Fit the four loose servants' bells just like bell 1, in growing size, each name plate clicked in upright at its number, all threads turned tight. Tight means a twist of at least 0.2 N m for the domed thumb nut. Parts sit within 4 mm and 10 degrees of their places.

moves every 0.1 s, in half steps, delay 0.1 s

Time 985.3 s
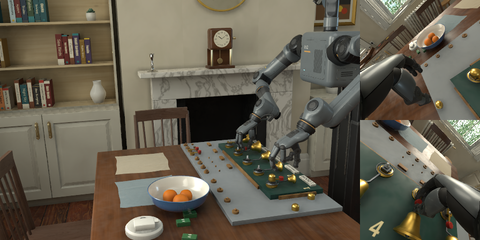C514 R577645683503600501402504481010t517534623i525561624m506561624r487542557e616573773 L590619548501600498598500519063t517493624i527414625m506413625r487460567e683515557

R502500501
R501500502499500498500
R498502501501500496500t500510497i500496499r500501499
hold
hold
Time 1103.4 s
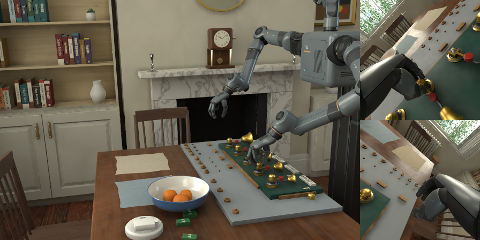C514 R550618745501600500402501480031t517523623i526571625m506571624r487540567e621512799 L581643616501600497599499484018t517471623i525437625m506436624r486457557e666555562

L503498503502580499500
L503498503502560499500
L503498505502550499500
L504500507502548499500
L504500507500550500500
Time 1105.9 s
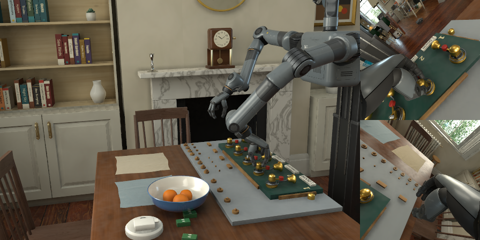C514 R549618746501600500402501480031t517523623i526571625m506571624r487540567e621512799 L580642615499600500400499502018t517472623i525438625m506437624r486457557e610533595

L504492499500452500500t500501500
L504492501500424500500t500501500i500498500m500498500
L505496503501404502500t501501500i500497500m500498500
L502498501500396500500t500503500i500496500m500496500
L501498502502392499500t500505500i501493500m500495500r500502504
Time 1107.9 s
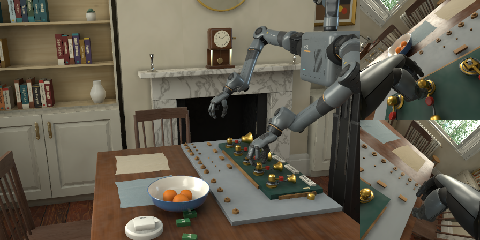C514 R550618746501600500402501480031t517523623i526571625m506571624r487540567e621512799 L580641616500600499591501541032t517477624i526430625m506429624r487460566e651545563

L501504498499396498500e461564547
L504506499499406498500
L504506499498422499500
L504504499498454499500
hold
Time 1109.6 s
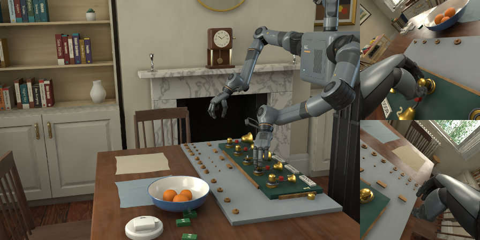C514 R550618746501600500402501480031t517523623i526571625m506571624r487540567e621512799 L581642616501600498535502594022t517473624i525434625m506436625r487460566e642562574

L500500500500584500500t502481495i499511497m500508497e524448459
L500498500500602500500t502481494i499512497m500508497r500500497
L502498499502610501500t502479493i499513496m500509496r500500497e538430455
L502498499502612501500t502476492i499514496m500510496r500500497
L502498499500612500500i499514495r500500497
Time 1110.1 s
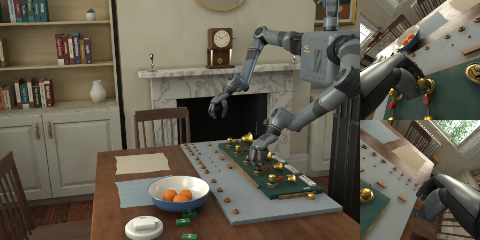C514 R550618746501600500402501480031t517523623i526571625m506571624r487540567e621512799 L581642615500600498592501540018t517471623i525436625m506437624r487460563e649547564

L500498500500612500500i499515495r500500497e511450485
L502500499502612499500m500511495
L502500499502612499500r500499498
L500498500502612499500
L500498500502612499500e438482524
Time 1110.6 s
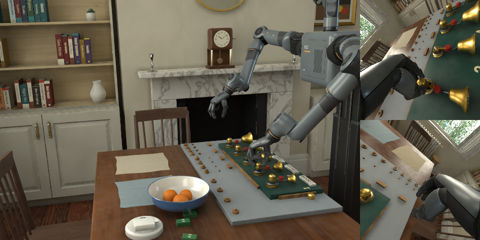C514 R550618746501600500402501480031t517523623i526571625m506571624r487540567e621512799 L581643615499600497579499439018t516470623i525436625m506437624r487459558e650534560

L500498500499612498500t504476491i499514495r500499499
L502498499499610498500
L502498499499610498500
L502498499499610498500
L502498501499610498500
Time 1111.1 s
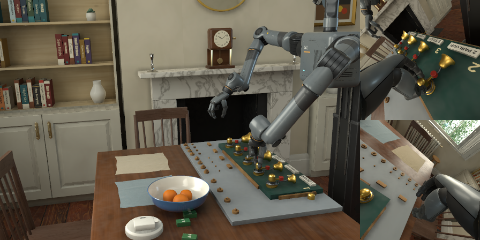C514 R549618746501600500402501480031t517523623i526571625m506571624r487540567e622512799 L580643615498600499485498401017t516470623i525436625m506437624r487458557e631533570

L502498501499610498500
L502498501499612498500e435502577
L502498501499610498500
L502498501498596501500
L502498499498578501500
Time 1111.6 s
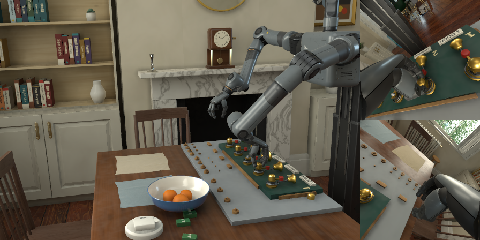C514 R549619746501600500402501480031t517523623i526571625m506571624r487540567e621512799 L579643615499600500406499465018t516471623i525436625m506437624r487458557e614536589

L502498499500546500500
Lm500510496r500499499
hold
hold
L502496499t502481494i499511497m500507497
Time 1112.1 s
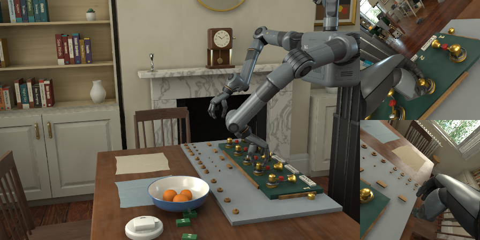C514 R550619746501600500402501480031t517523623i526571625m506571624r487540567e621512799 L579642615498600500400498502018t517471623i525436625m506437624r486457556e610534595

L502496499500492500500t501494498i500504499m500503499
L502494499500474500500t500501500i500499500m500499500
L502492499500452500500t500501500i500499500m500499500
L502492499500426500500t500501500i500498500m500498500
L502496499500406500500t501501500i500498500m500498500
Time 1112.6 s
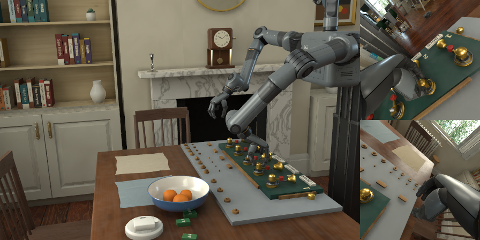C514 R549618746501600500402501480031t517523623i526571625m506571624r487540567e621512799 L580642615499600499401499483022t516473623i525435625m506436624r486457556e612535592

L502500499500398500500t501504500i500495500m500495500r500501502
L500500500502396499500r500502506e554492436
L500498500502394501500m500496500r500503506
L502500499501394502500t500501500r500502506
L502498499501394502500r500501505
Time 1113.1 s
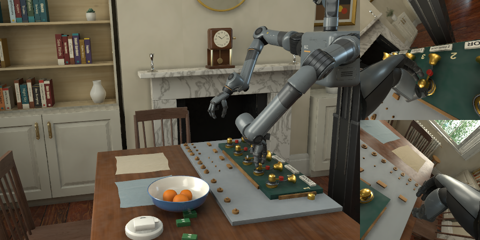C514 R550618746501600500402501480031t517523623i526571625m506571624r487540567e621512799 L580641615499600498455498411031t517477623i526430625m506431624r487459561e625534575

L500498500502394501500r500500504
L501500502502396501500
L501500502500396500500
L500498500500396500500
L502498499501394502500
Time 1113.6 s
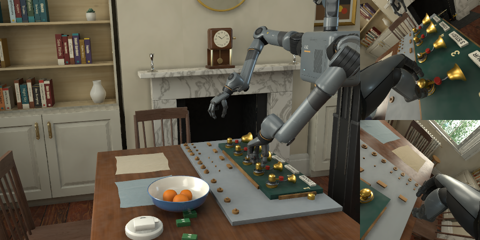C514 R550618746501600500402501480031t517523623i526571625m506571624r487540567e621512799 L580641615500600498550499413032t517477623i526429625m506429624r487460566e643531563

L502500499499394502500
L502500499498396501500
L501500502500396500500e505540505
L499500502500394500500
L499498502498394501500
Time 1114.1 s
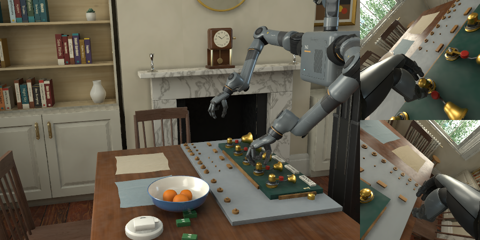C514 R550618746501600500402501480031t517523623i526571625m506571624r487540567e621512799 L581641615501600499600499494032t517477623i526429625m506429624r487460566e652539560

L501500502498396501500e465562534
L502502501498396501500
L502506501498398501500e459566550
L502506501498408499500
L501504502498426499500
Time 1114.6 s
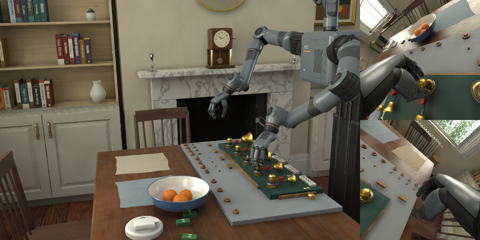C514 R550618746501600500402501480031t517523623i526571625m506571624r487540567e621512799 L581641615500600499561501579032t517477623i526429625m506429624r487460566e644555569

L501502502498456499500
L501500502
L502500499
hold
Lt500497500i500504500m500503500
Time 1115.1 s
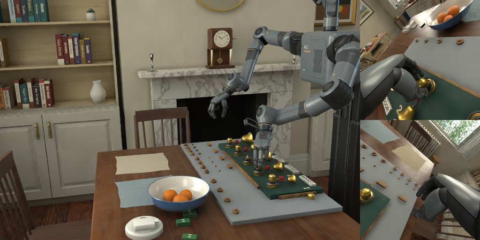C514 R550618746501600500402501480031t517523623i526571625m506571624r487540567e621512799 L581642616501600498529502596032t517477623i526429625m506429624r487460566e641562575

Lt500495500i499506500m500505500
Li499506500
Lt500496500i499507499m500505500
L500500500500502500500t500496500i500501499m500505500
L501500502500506500500t500501500m500505500
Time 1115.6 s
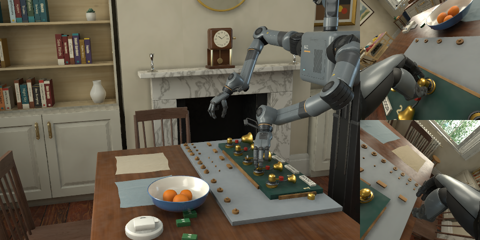C514 R550618746501600500402501480031t517523623i526571625m506571624r487540567e621512799 L581642616501600498530502595023t517473624i525434625m506435625r487460566e641562575

L501500502500514500500t500499500i500502500m500501500
L500500500500534500500t501490498i499508499m500504498r500500499e507476480
L502500499502558499500t502480494i499513497m500509496r500500497
L500498500502584499500
L502498499500602500500i499512496r500500497e535436452
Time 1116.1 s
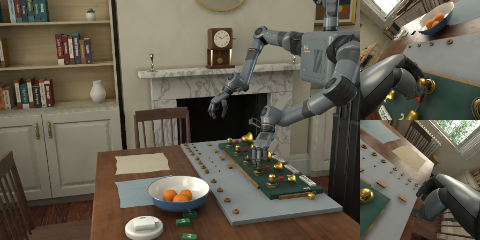C514 R550618746501600500402501480031t517523623i526571625m506571624r487540567e621512799 L581642615501600498554501584019t517471624i525435625m506437624r487460565e643557571

L502498499501610502500t501480494i499513496m500510496r500500497
L500498500502612501500t502478492i499515495m500511495e536434464
L502498499502612499500t502475491i499516495m500512495r500500497
L502498499502612499500r500500497
L502498499502612499500
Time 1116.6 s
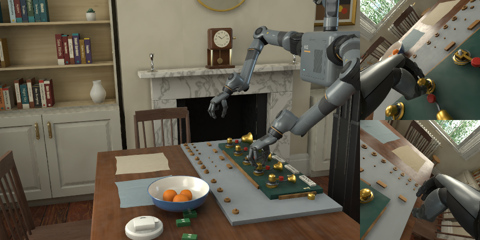C514 R550618746501600500402501480031t517523623i526571625m506571624r487540567e621512799 L581643615500600497600500499018t517470623i525435625m506438624r487460561e652541561

L502500499502612499500r500499498
L502500499502612499500
L502498499502610499500e440484524
L500498500499610498500r500499499
L502498499499612498500
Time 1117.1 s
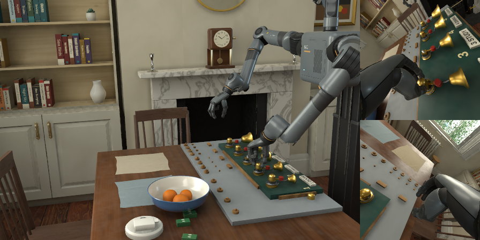C514 R550619746501600500402501480031t517523623i526571625m506571624r487540567e621512799 L580643615498600499547499412018t516470623i525436625m506437625r487459558e643532563

L502500499499612498500
L502500499499610498500
L502498499499610498500
L502500499499610498500
L502500499499610498500
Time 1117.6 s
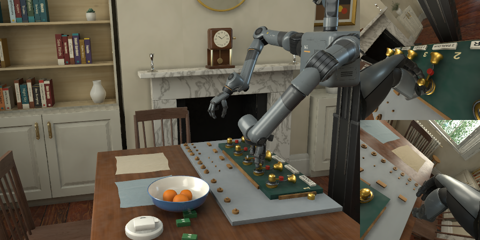C514 R550618746501600500402501480031t517523623i526571625m506571624r487540567e621512799 L580643615498600499446498416018t516471623i525436625m506437625r487458557e624536577

L502500499498608501500
L502500499498596501500e457490559
L500500500499578498500
L500500500499546498500
hold
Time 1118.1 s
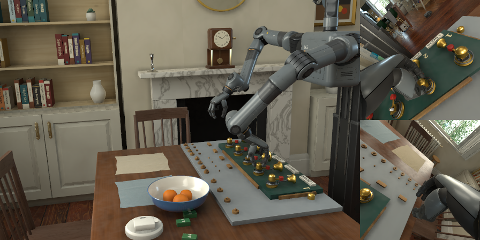C514 R550619746501600500402501480031t517523623i526571625m506571624r487540567e621512799 L579643615499600500400499494018t516471623i525436625m506438624r487458557e611536593

hold
hold
L502498499t503481494i499512496m500509496r500499499
L501496498501492502500t501493499i500504499m500503499r500499500
L501494498501474502500t500501500i500499500m500499500r500501500
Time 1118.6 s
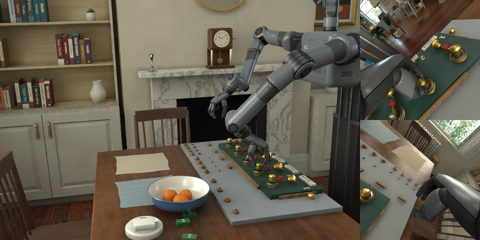C514 R550618746501600500402501480031t517523623i526571625m506571624r487540567e621512799 L579643615499600499400499501018t516471623i525436625m506438624r487458557e611535595

L501492498500452500500t500501500m500499500r500501501
L502492499500426500500t501501500i500498500m500498500
L500496500500406500500t501501500i500498500
L500498500500396500500t501505500i501494500m500494500r500500501e546498438
L500498500502392501500t500504500r500501505
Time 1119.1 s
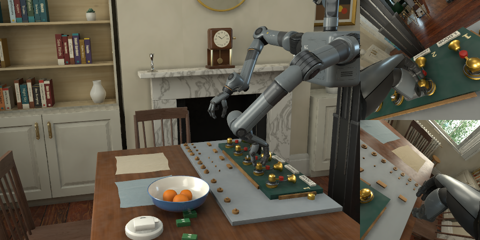C514 R550618746501600500402501480031t517523623i526571625m506571624r487540567e621512799 L580642615499600498413498451023t516474624i525434625m506435625r487458557e616536586

L500498500502392501500r500502506
L502498499502394499500i500499500r500501506
L502498501502394499500r500500505
L501498502501394502500
L498498501501392502500t500499500
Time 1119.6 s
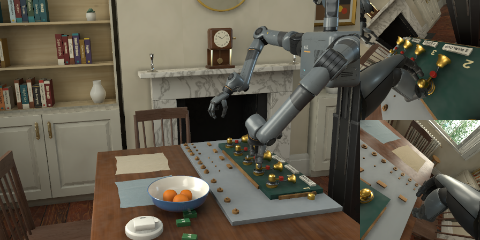C514 R550618746501600500402501480031t517523623i526571625m506571624r487540567e621512799 L580642615500600498493498400032t516478624i526429625m506429625r487460565e633533569

L498498501502392501500
L500498500502394501500
L500498500500394500500
L500496500500394500500
L500498500500394500500
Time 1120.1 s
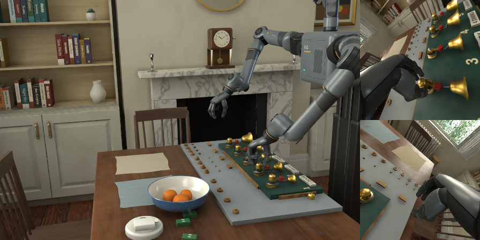C514 R550618746501600500402501480031t517523623i526571625m506571624r487540567e621512799 L581642615500600498579499439031t516477624i526429625m506429625r487460566e649532561

L500498500501392502500
L502500499499392502500
L502500499498394501500e476558525
L500500500500394500500
L501502502500394500500e459562542
